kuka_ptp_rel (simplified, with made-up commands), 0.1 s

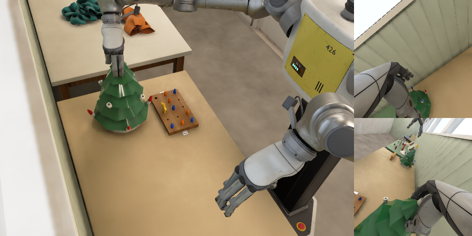R joints 44 61 -20 96 98 -83 -38, 651 -346 299, 4 3 -100, 31 95 4, 49, tips 13 18 134, 26 85 135, 7 83 135, -12 47 60. L joints 76 87 -52 113 -98 77 -133, 564 299 442, 0 0 -100, -100 0 0, 104, tips 9 10 133, 25 -112 135, 6 -113 135, -11 -113 131. Torso joints 801. Base. Camera 875 543 1059, -31 -59 -75, -91 41 6

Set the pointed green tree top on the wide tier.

R: PTP_REL {A1 -0.28, A2 0.24, A3 0.28, A4 -0.90, A5 0.30, A6 -0.25, A7 -1.15}
R: GRIP(34.6)
